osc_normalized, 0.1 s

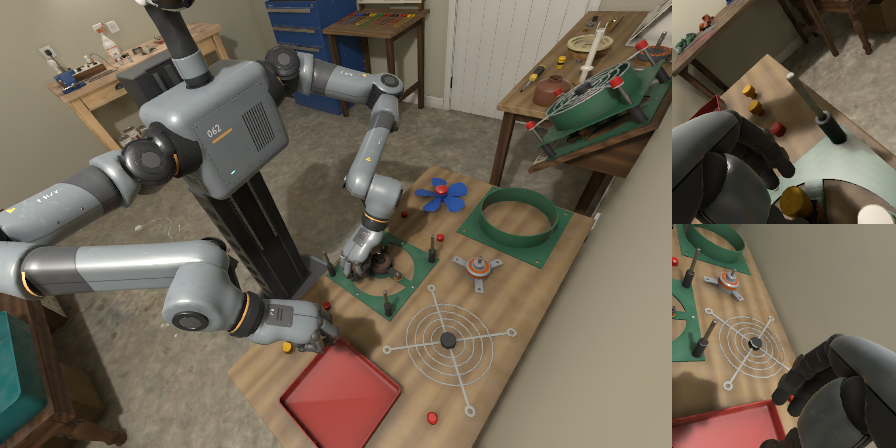R 517 -281 210, 1 0 -100, 80 60 0, 31, tips 17 23 123, 26 70 124, 6 71 124, -13 40 67. L 436 -31 53, 0 0 -100, 22 98 0, 37, tips 17 -20 123, 26 -74 124, 6 -74 124, -13 -40 66. Base. Camera 773 -376 731, -51 47 -72, 80 57 -20

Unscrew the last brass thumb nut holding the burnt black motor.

[0.000, 0.000, 0.000, 0.000, 0.000, 0.000, 0.37, 0.000, 0.000, 0.000, 0.000, 0.000, 0.000, 0.000, 0.000, 0.000, 0.000, 0.000, 0.000, -0.001, 0.004, -0.003, 0.000, 0.000, -0.042, 0.25, 0.000, -0.010, 0.000, -0.001, 0.013, 0.000, 0.000, 0.017, 0.000, 0.000, 0.000, 0.000, 0.000, 0.000, 0.000]
